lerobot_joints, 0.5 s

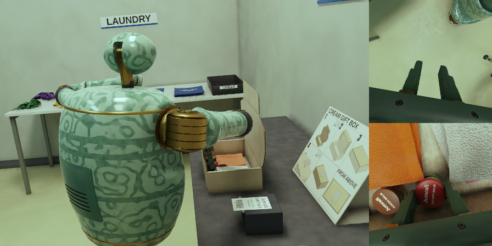R joints 85 -4 -94 70 106 -107 156, 489 54 45, 12 -13 -98, -71 -71 1, 48. L joints 105 82 -88 129 138 -119 -2, 348 353 198, 0 -1 -100, -100 0 0, 30. Torso joints 336. Base. Camera -579 -891 638, 67 69 -27, 70 -71 -8
{"right_j1.pos": 85.1, "right_j2.pos": -4.5, "right_j3.pos": -94.3, "right_j4.pos": 70.3, "right_j5.pos": 105.6, "right_j6.pos": -107.4, "right_j7.pos": 155.8, "right_grip.pos": 44, "left_j1.pos": 104.8, "left_j2.pos": 82.0, "left_j3.pos": -87.6, "left_j4.pos": 129.4, "left_j5.pos": 138.2, "left_j6.pos": -119.4, "left_j7.pos": -1.7, "left_grip.pos": 27, "t1.pos": 336.4, "forward.pos": 0.0, "left.pos": 0.0, "turn_left.pos": 0.0}

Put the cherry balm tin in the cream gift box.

{"right_j1.pos": 84.3, "right_j2.pos": -4.6, "right_j3.pos": -94.5, "right_j4.pos": 69.7, "right_j5.pos": 104.6, "right_j6.pos": -106.7, "right_j7.pos": 155.2, "right_grip.pos": 38, "left_j1.pos": 104.7, "left_j2.pos": 82.0, "left_j3.pos": -87.6, "left_j4.pos": 129.4, "left_j5.pos": 138.2, "left_j6.pos": -119.3, "left_j7.pos": -1.7, "left_grip.pos": 27, "t1.pos": 336.4, "forward.pos": 0.0, "left.pos": -0.1, "turn_left.pos": 0.0}
